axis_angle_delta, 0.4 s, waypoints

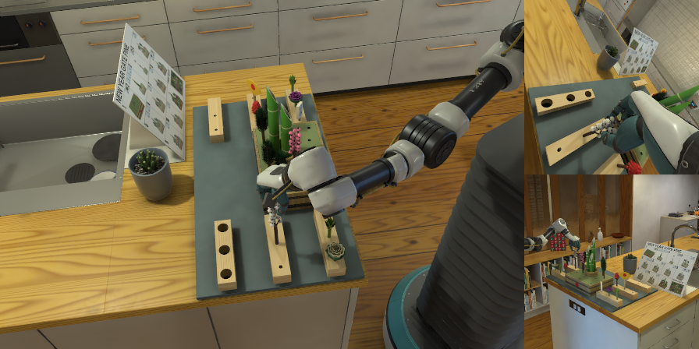R 661 -258 200, 0 0 -100, 22 -98 0, 14, tips 15 26 124, 16 67 125, 7 43 67, -10 40 60, -21 40 54. Base. Camera 994 333 1054, -31 -60 -74, -85 52 -6

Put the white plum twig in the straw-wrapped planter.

position: 0.0 -0.1 5.3; gripper: 0.0; thumb: 0.1 1.4 -0.4; index: 0.2 -1.3 -0.4; middle: 0.0 0.0 -0.3; ring: 0.0 0.1 -0.3; little: 0.0 0.1 -0.2
base: 0.0 0.0 0.0
